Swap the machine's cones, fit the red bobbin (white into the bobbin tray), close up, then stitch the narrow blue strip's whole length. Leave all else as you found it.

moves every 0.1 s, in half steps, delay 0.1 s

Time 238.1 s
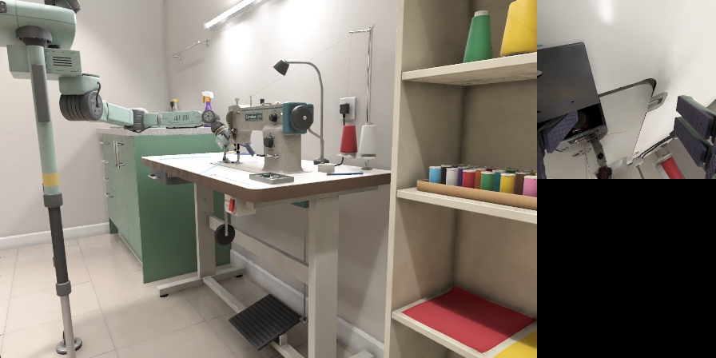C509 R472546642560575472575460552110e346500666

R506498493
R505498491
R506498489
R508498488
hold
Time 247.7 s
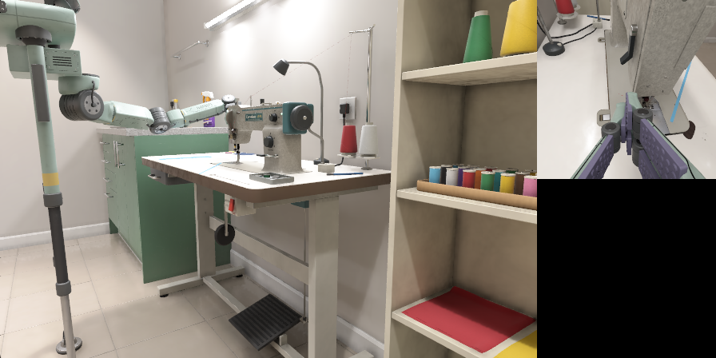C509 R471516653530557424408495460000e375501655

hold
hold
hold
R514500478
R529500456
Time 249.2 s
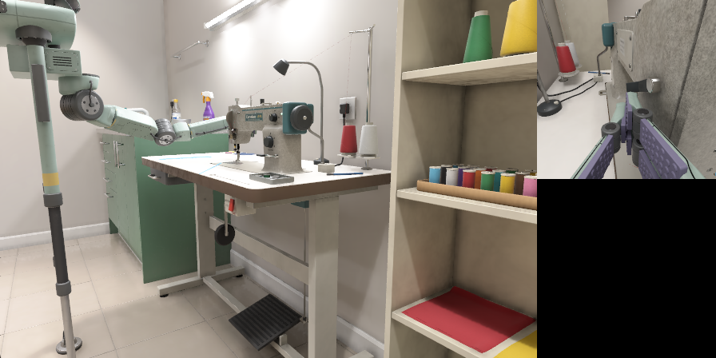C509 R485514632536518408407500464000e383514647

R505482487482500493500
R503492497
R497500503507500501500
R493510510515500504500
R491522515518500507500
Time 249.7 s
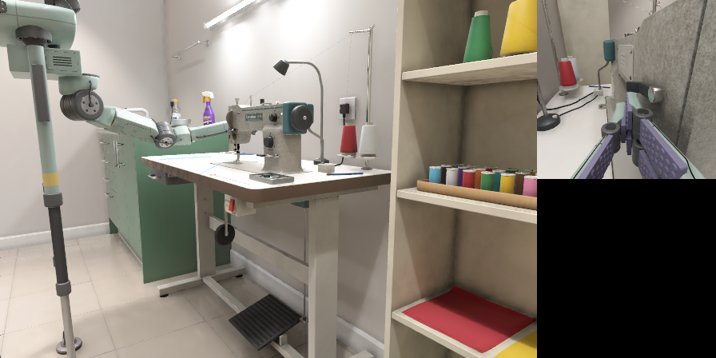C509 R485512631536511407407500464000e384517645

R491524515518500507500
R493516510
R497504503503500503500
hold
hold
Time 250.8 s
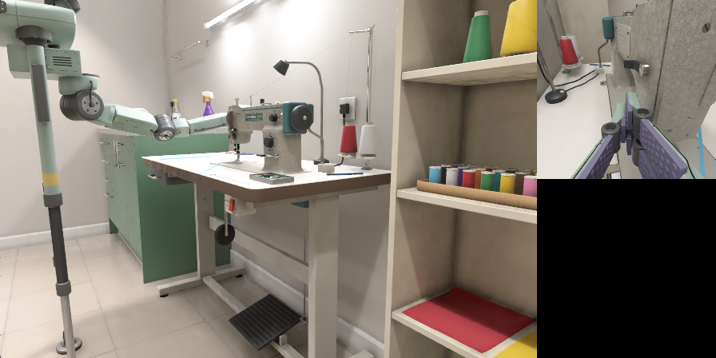C509 R479513644535529411407500463000e383509649

R439486536515488509500
R437492502512484508500
R435496481512482508500
R425496474513478510500
R408496467514474511500
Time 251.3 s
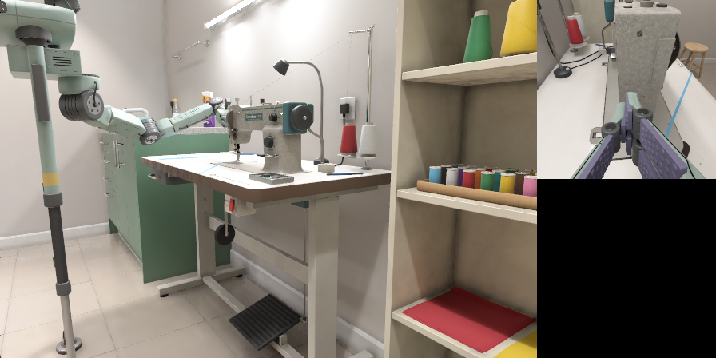C509 R462510649544544422413499450000e362514658

R399496460514472511500
R402496456516470512500
R416502445515468515500e405528492
R431508428514464516500
R461518412512464517500
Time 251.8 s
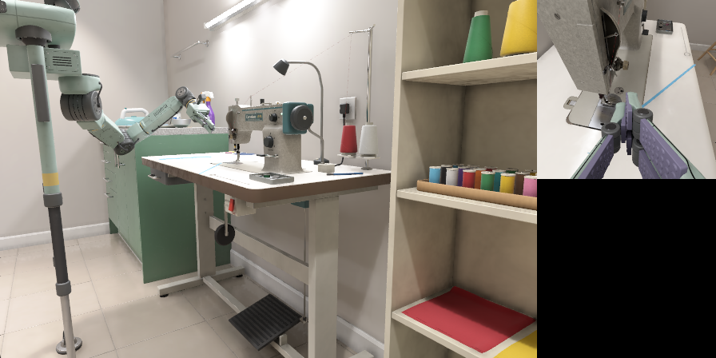C509 R437510636558560445432499427000e331525659

R491524401510466517500
R512528398507468516500
R519528401505470515500
R523528400505470515500e569462517
R523528400505468515500e592456514
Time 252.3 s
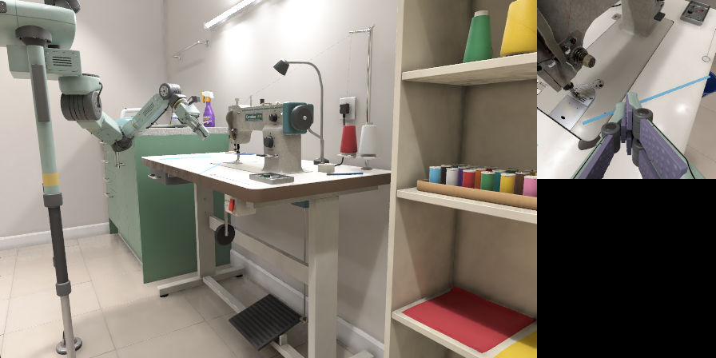C509 R437516609562573470459498409000e328521661

R521526401505468515500e611452507
R520528399505468515500e633448493
R521528401507468515500
R520526403506470513500
R514516434503480507500
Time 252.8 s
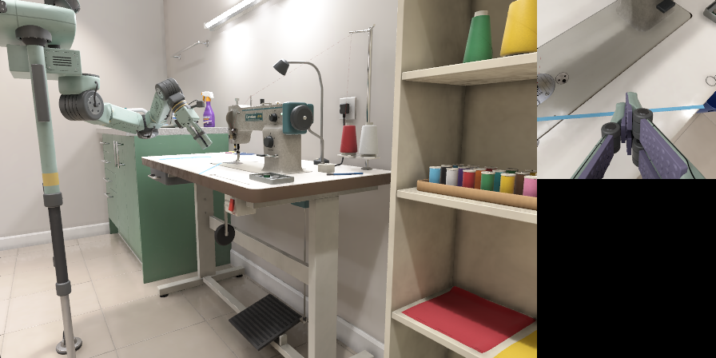C509 R443524582556582492487500401000e361508660

R506506473500490504500
hold
hold
R512536492500502500500
R521566484501502502500
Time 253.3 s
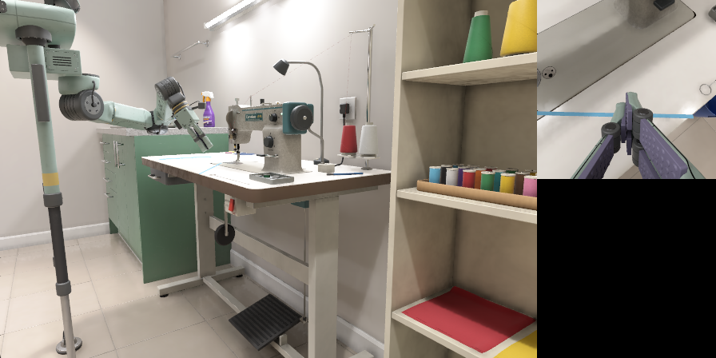C509 R444526576554584497494500400000e374503656

R521570484
R515552489499500503500
R506534495
R501522497
R500510500
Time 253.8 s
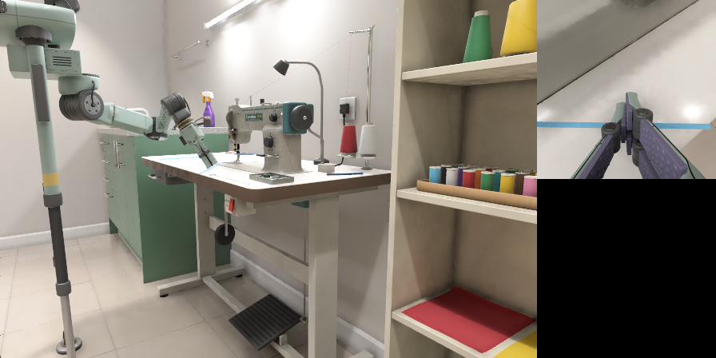C509 R448541573553585496493500400000e376510653

R496502502500504500500
R481502506500516500500
R461502511500530500500
R454502514500536500500
R454504519500538500500
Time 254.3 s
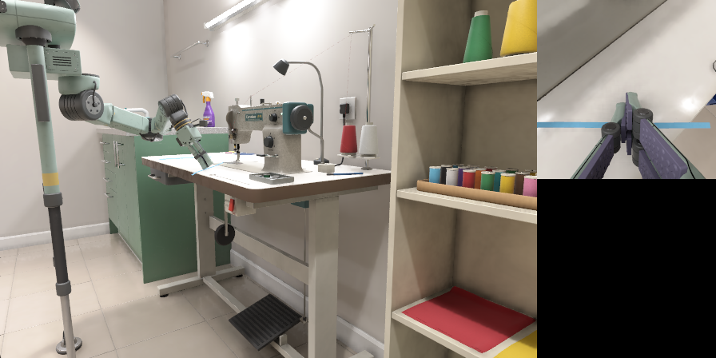C509 R443541575552585489479500402000e369511656

R455504522501538502500
R456502524501536502500
R459504527500536500500
R462504528498536501500
R464504532499534503500
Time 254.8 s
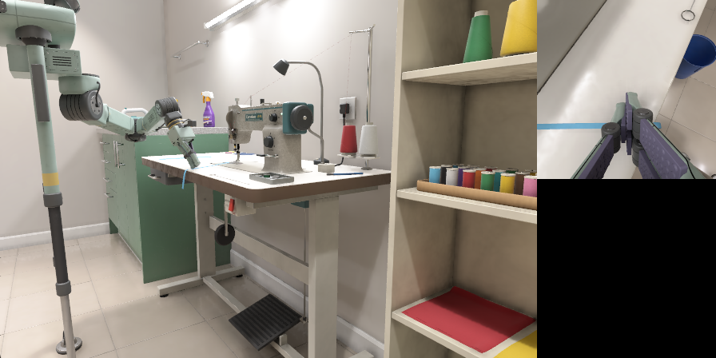C509 R431541581546584472447500415000e347512663

R465504535501534502500e436504504
R466504537501536502500e442504502
R469504538501534502500e449506499
R472504541500534500500
R476502539500532500500
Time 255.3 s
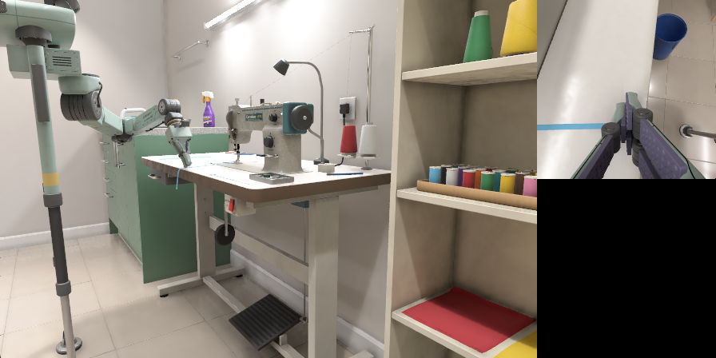C509 R423541590534585459423500436000e330512664

R485502524501520502500
R496500511
R505488506500500500500
R514474511497498497500
R535478530494498496500
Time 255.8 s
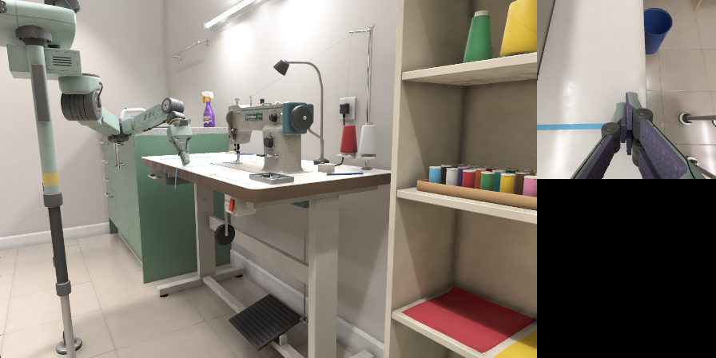C509 R421539596530584455417500445000e326512664

R554492546490498493500
R562500555488498492500
R563500557487496490500
R564498555489496490500
R562500555490496491500
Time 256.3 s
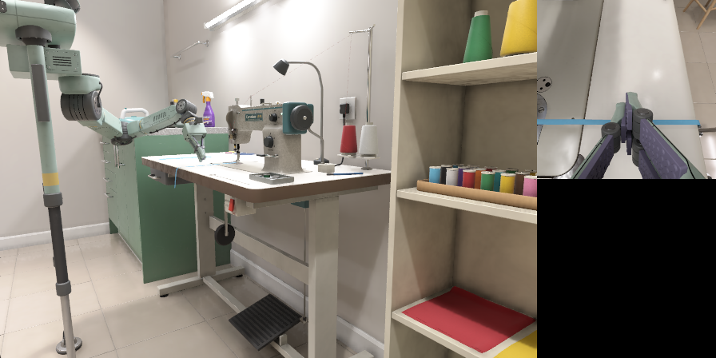C509 R436537609536577448418499443000e329515663

R565500556490496491500
R558500551490496491500
R536500532
hold
hold
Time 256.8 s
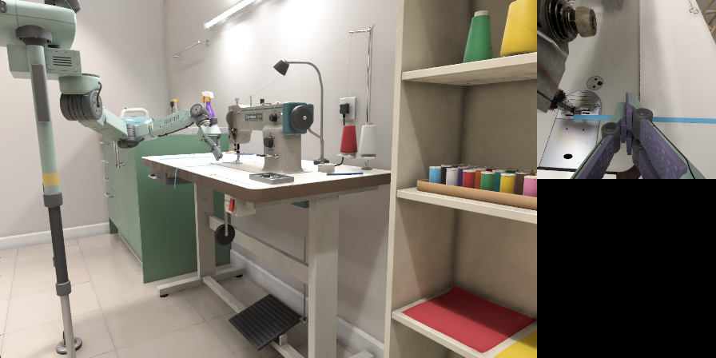C509 R449537621541571443419499441000e337518662

hold
hold
hold
hold
hold
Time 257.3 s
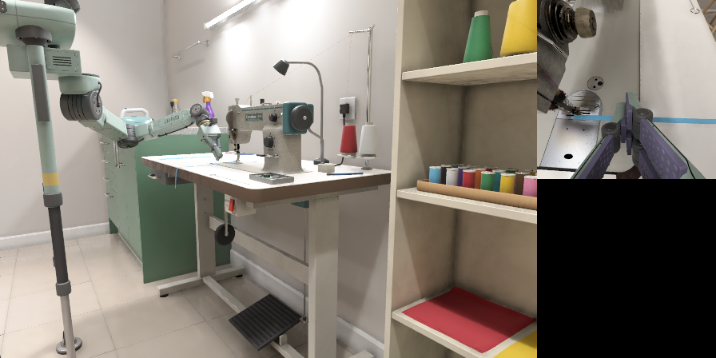C509 R449537621542571443419500441000e337518662

R504506494500502500500
R508514488500504500500
R510518487
R506516493500502500500
R501508497
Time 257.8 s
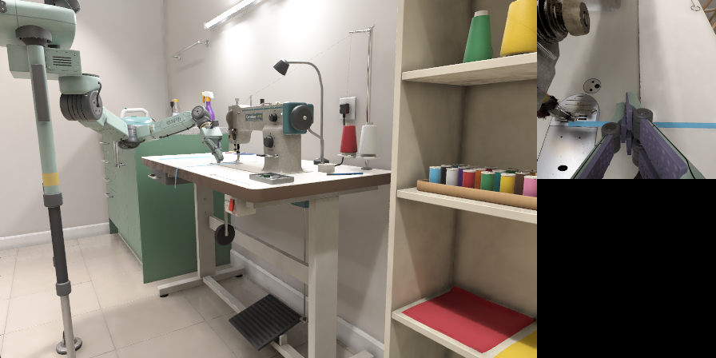C509 R451540618541571442418500442000e338519662

R499502498
R499502494500504500500
R500502489500506500500
R500502491
hold
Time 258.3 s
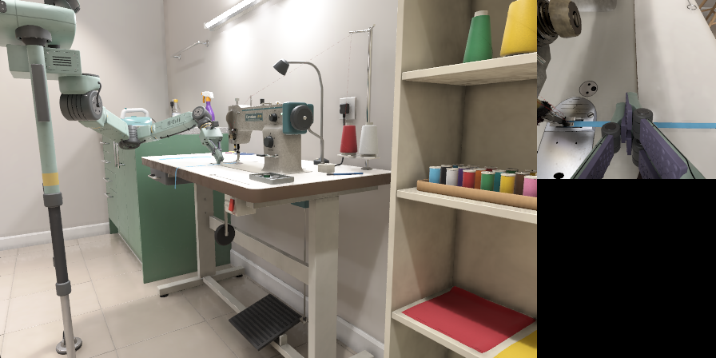C509 R450540617539571441417500445000e339520661

hold
R499502498
hold
hold
hold
R500502500
hold
R498502501
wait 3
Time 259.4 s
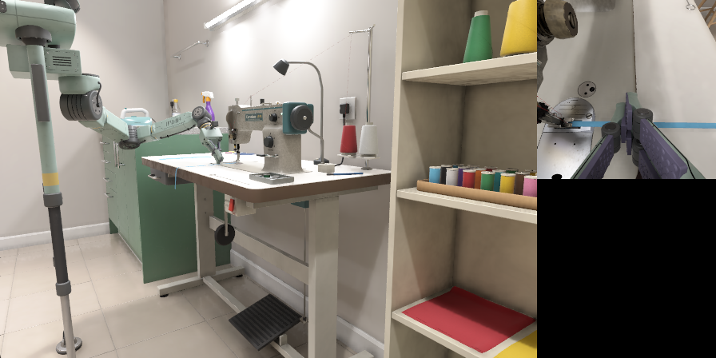C509 R450540617539571441417500445000e339520661

R503502503
R506502504
hold
hold
hold
hold
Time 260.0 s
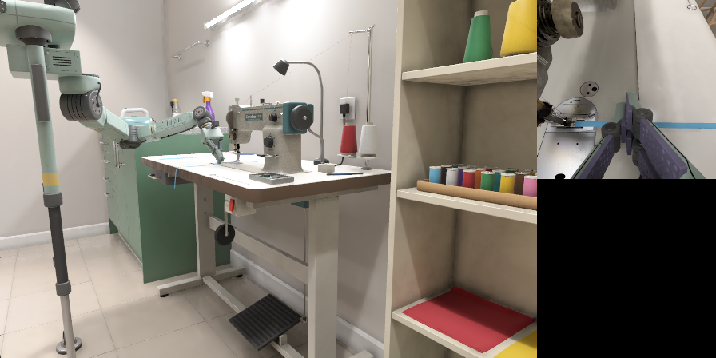C509 R451540617539571441417500445000e340519661

hold
R498500501
R493482510497496503500
R489460525493492508500
R476446550483482516500
R463442574476472524500
